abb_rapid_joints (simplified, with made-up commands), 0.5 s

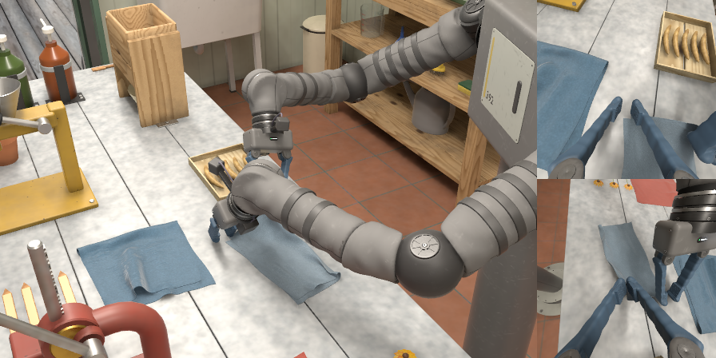R joints 49 29 -46 95 -127 95 -96, 547 -25 922, 2 65 -76, 90 32 29, 1. L joints 66 25 -75 81 -121 62 -30, 657 -12 880, 29 -54 -79, -89 -45 -2, 18. Camera 640 1046 1701, -7 -83 -55, -99 10 -3
T_ROB_R: MoveAbsJ [48.8,28.9,-46.2,95.4,-127.3,94.7,-95.6], v10, fine, tool0;
T_ROB_R: g_MoveTo 1.4;
T_ROB_L: MoveAbsJ [66.2,25.2,-75.1,80.5,-121.4,61.9,-30.1], v10, fine, tool0;
T_ROB_L: g_MoveTo 17.9;

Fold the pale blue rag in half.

T_ROB_R: MoveAbsJ [49.0,28.5,-46.4,94.6,-127.4,94.5,-95.9], v10, fine, tool0;
T_ROB_R: g_MoveTo 0.0;
T_ROB_L: MoveAbsJ [66.3,24.9,-74.9,78.9,-120.6,61.7,-31.5], v20, fine, tool0;
T_ROB_L: g_MoveTo 17.8;
